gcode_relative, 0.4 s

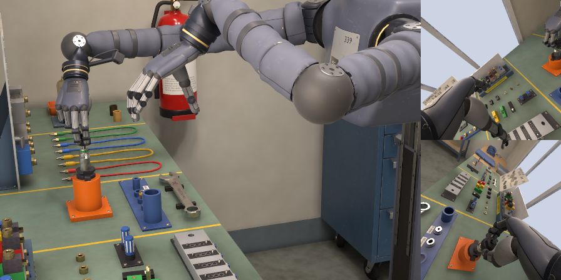R 678 -214 192, -1 0 -100, 21 98 0, 26, tips 16 28 124, 24 69 126, 6 69 125, -10 43 56, -22 42 51. L 542 117 334, 0 0 -100, -100 0 0, 96, tips 15 12 123, 21 -106 124, 4 -106 125, -13 -107 122, -28 -104 102. Base. Camera 776 1385 697, -23 -92 -31, -97 25 -2

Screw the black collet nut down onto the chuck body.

T1 G91 G1 X0.9 Y0.1 Z-19.0 A0.0 B0.0 C0.0 S11.2
T1 M100 (thumb) -1.0 -0.8 -0.8
T1 M100 (index) -0.1 -0.9 -0.7
